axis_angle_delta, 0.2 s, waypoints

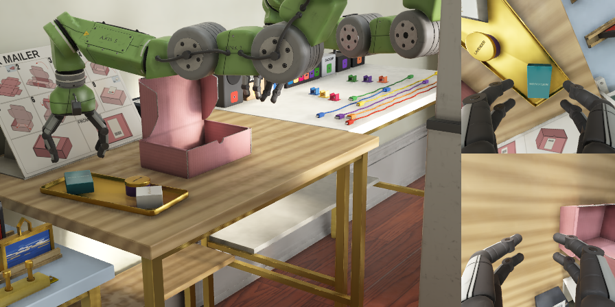R 570 -240 899, 0 34 -94, 2 94 34, 49, tips 18 -33 146, 18 32 147, -18 33 146, -18 -33 146. L 650 305 870, 8 -6 -99, 56 83 0, 79, tips 19 48 147, 18 -48 147, -18 -47 147, -18 48 147. Base. Camera -559 1241 1316, 61 -73 -29, -77 -63 -3

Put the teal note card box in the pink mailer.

right position: 0.1 0.0 -0.1; rotation: 0.47 0.88 0.12 0.1; gripper: 5.0; thumb: 0.0 0.0 0.0; index: 0.0 0.0 0.0; middle: 0.0 0.1 0.0; ring: 0.0 -0.1 0.0
left position: 1.1 -0.6 -5.1; rotation: 0.57 -0.77 0.29 0.3; gripper: 7.9; index: 0.0 0.0 0.0; middle: 0.0 0.0 0.0; ring: 0.0 0.0 0.0
base: 0.0 0.0 0.0
